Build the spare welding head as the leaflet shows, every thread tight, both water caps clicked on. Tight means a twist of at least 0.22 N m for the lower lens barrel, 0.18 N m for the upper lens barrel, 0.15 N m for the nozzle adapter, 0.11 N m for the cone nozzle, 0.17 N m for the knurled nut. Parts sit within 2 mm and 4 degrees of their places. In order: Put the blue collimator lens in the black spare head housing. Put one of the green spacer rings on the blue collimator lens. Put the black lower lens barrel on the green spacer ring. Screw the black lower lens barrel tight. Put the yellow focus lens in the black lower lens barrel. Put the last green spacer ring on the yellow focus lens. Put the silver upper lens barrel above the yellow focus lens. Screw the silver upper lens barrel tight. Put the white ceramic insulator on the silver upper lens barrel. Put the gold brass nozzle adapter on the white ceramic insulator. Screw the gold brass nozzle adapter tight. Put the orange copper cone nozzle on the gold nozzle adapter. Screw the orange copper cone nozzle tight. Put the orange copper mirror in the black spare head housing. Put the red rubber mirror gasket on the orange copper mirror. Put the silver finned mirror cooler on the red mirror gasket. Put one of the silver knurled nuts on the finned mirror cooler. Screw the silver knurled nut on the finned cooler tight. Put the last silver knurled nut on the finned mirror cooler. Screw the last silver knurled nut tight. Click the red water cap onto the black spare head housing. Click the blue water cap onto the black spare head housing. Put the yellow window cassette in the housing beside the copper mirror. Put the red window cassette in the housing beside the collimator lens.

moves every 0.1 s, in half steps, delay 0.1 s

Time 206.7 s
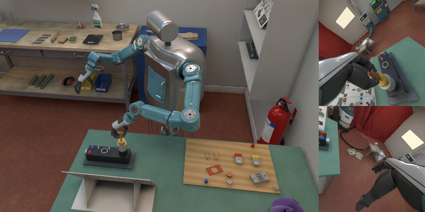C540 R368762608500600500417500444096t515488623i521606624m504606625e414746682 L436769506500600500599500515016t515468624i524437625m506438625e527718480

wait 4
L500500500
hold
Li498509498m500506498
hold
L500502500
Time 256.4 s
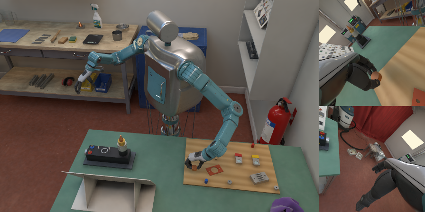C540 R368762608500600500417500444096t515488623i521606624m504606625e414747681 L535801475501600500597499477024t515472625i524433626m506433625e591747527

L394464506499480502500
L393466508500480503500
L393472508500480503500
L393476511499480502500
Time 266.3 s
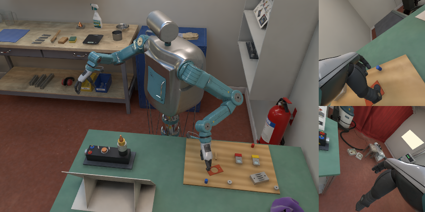C540 R368762608500600500417500444096t515488623i521606624m504606625e414746682 L554803480500600501474499597037t515489613i515417614m506456574e598745554

L576526526498490499500e490496571
L554520519498494499500
L528512509
L509504502500498500500
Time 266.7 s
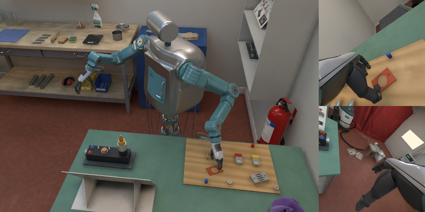C540 R368762608500600500417500444096t515488623i521606624m504606625e414747681 L569808485500600500468500595037t515489613i515417614m506456574e596745570

hold
L500500500
hold
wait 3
L498520499
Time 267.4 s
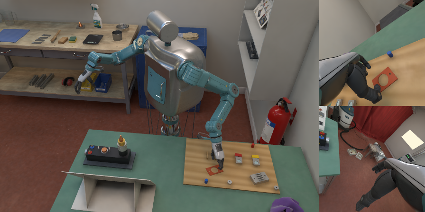C540 R368762608500600500417500444096t515488623i521606624m504606625e414747681 L569808485500600500467500595037t515489613i515417614m506456574e596745571

L497542498
L497554498
L497552500
L499540502
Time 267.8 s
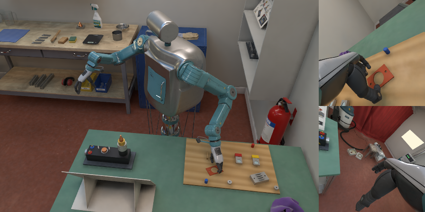C540 R368762608500600500417500444096t515488623i521606624m504606625e414747681 L569817484500600500467500595037t515489613i515417614m506456574e594749571

L500526500
L500514500
hold
hold
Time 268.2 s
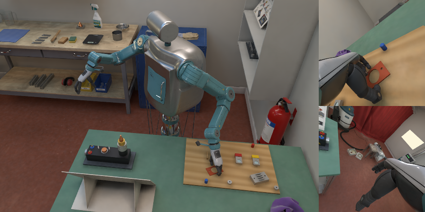C540 R368762608500600500417500444096t515488623i521606624m504606625e414747681 L569822484500600500468500595037t514489612i515417614m506456574e591751571

L500504500t501495494i501505494
L500506500
Lt501495495i501505495
L500502500t501496498i501504498
L500504500t500499500i500502500
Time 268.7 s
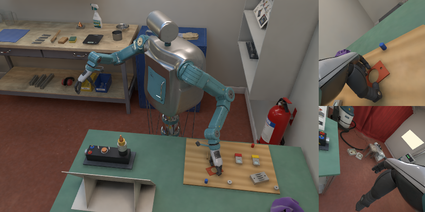C540 R368762608500600500417500444096t515488623i521606624m504606625e414747681 L569822484500600500468500595030t516484607i516421608m506456574e591752571

Lt500497500i500504500m500500497
L500504500t500495499i501506499
L500506500i501506499m500500497
Lm500500497
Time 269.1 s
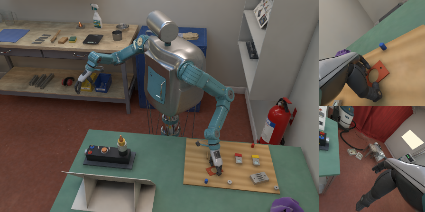C540 R368762608500600500417500444096t515488623i521606624m504606625e414747681 L569823484500600499468501595030t516484607i516421608m506456572e591752571

Lm500500497
Lm500500497
Lm500500497
L497502500
L487484500501502498500m500500497
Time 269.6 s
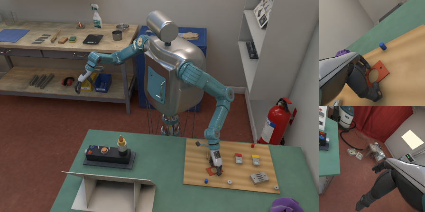C540 R368762608500600500417500444096t515488623i521606624m504606625e414747681 L569823484500600499468501595030t516484607i516421608m506456568e591752571

L468462498e509492492
L441446497500506500500m500500497
L416444498502508501500
L400452495500508500500
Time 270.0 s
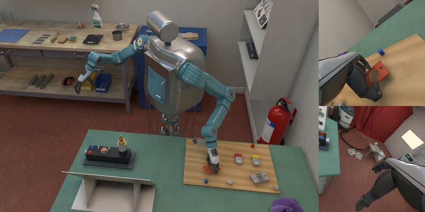C540 R368762608500600500417500444096t515488623i521606624m504606625e414746681 L562816484500600500470500595030t516484607i516421609m506456565e591751569

L395460495500508500500t499496499m500499499
L392470495500508500500
L390478495500510500500e451546442
L388480494502510501500
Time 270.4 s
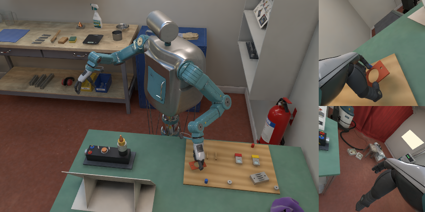C540 R368762608500600500417500444096t515488623i521606624m504606625e414746681 L540807483500600500475501597030t516484607i516421609m506456563e584760562

L391478494502510501500
L391476494500510500500
L391472494500508500500
L391470494502508501500
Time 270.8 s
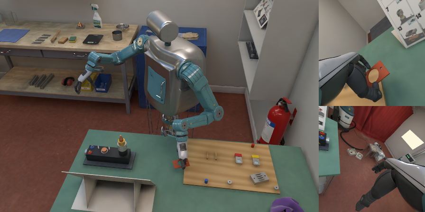C540 R368762608500600500417500444096t515488623i521606624m504606625e414746681 L516802482500600500482500598031t516484607i516421609m506455563e570770549

L391470494502508501500e409522442
L392470492500506500500e406514445
L393466491500506500500e401506451
L394466493502506501500e398500459
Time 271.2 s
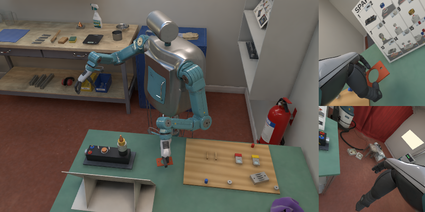C540 R368762608500600500417500444096t515488623i521606624m504606625e414746681 L493796481500600500487500599031t516484607i516421609m506455563e550775537

L392466495502506501500e400494463
L392466495500506500500
L392466495499506502500
L392466495499506502500
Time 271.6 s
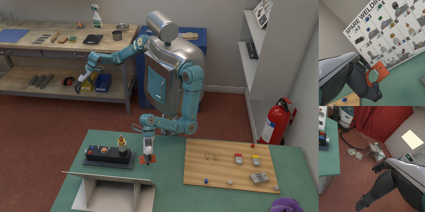C540 R368762608500600500417500444096t515488623i521606624m504606625e414746681 L470789479501600500492500600031t516484607i516421609m506455563e528774529

L393466498500506500500
L393466501502508501500
L401470504500508503500
L438482505
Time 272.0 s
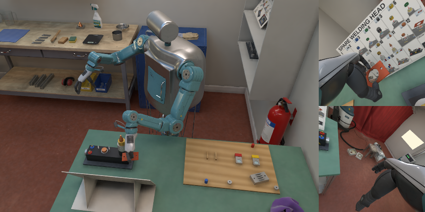C540 R368762608500600500417500444096t515488623i521606624m504606625e414746681 L447781479501600501496499600031t516484607i516421609m506455563e507766525

L478494503499502502500
hold
hold
hold
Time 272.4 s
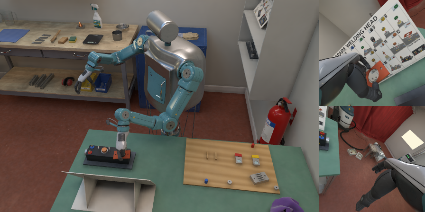C540 R368762608500600500417500444096t515488623i521606624m504606625e414746681 L439779479500600500498500600031t516484607i516421609m506455563e501763525

hold
Le506496482
Le516488459
L500498497e522482446
